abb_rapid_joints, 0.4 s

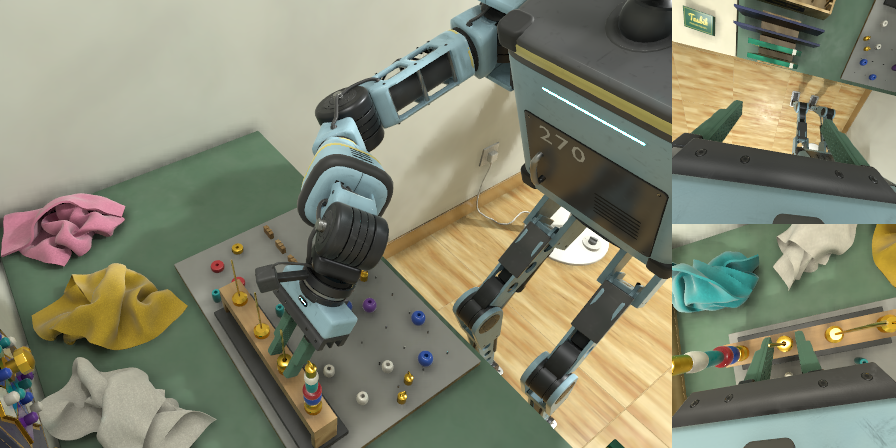R joints 99 10 -70 75 41 -84 -122, 669 -30 105, 52 0 -86, 0 -100 0, 31. L joints 24 128 29 119 134 -89 40, 356 325 352, 0 0 -100, 0 -100 0, 110. Torso joints 399. Base. Camera 821 311 743, -40 -57 -72, -82 57 0
T_ROB_R: MoveAbsJ [99.2,9.5,-69.8,74.6,41.3,-84.4,-121.6], vmax, fine, tool0;
T_ROB_R: g_MoveTo 31.4;
T_ROB_L: MoveAbsJ [23.6,128.1,28.7,118.8,133.9,-89.0,39.6], vmax, fine, tool0;
T_ROB_L: g_MoveTo 110.0;
Set_torso [399.0];
Set_base [0.0,0.0,0.0];

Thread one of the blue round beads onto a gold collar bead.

T_ROB_R: MoveAbsJ [96.4,12.1,-71.0,89.4,39.7,-92.3,-113.0], vmax, fine, tool0;
T_ROB_R: g_MoveTo 35.4;
Set_base [0.0,-0.2,0.0];
